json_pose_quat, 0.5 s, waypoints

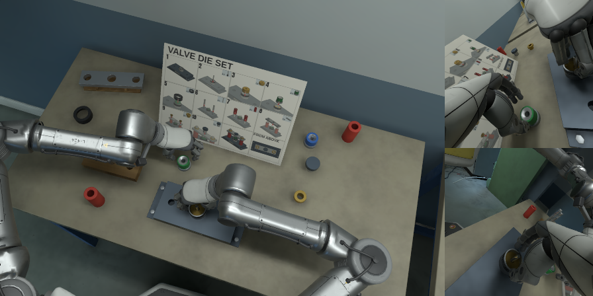R 452 -47 77, 1 1 -100, -14 99 1, 46, tips 13 19 134, 26 81 136, 7 82 135, -11 45 69. L 593 39 68, 0 0 -100, -42 91 0, 48, tips 13 -19 134, 26 -83 136, 7 -83 135, -11 -43 71. Base. Camera 174 -203 1157, 40 11 -91, 26 -97 -1
{"right": {"position": [0.452, -0.047, 0.077], "rotation": [0.003, -0.068, 0.998, 0.006], "gripper": 0.046, "thumb": [0.013, 0.019, 0.134], "index": [0.026, 0.081, 0.136], "middle": [0.007, 0.082, 0.135], "ring": [-0.011, 0.045, 0.069]}, "left": {"position": [0.593, 0.039, 0.068], "rotation": [0.000, -0.213, 0.977, 0.001], "gripper": 0.048, "thumb": [0.013, -0.019, 0.134], "index": [0.026, -0.083, 0.136], "middle": [0.007, -0.083, 0.135], "ring": [-0.011, -0.043, 0.071]}, "base": [0.000, 0.000, 0.000]}

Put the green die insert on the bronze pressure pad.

{"right": {"position": [0.473, -0.085, 0.139], "rotation": [0.003, -0.002, 1.000, 0.006], "gripper": 0.049, "thumb": [0.013, 0.018, 0.134], "index": [0.026, 0.083, 0.136], "middle": [0.007, 0.083, 0.135], "ring": [-0.011, 0.043, 0.071]}, "left": {"position": [0.592, 0.041, 0.038], "gripper": 0.043, "thumb": [0.014, -0.024, 0.134], "index": [0.026, -0.078, 0.136], "middle": [0.007, -0.079, 0.135]}}
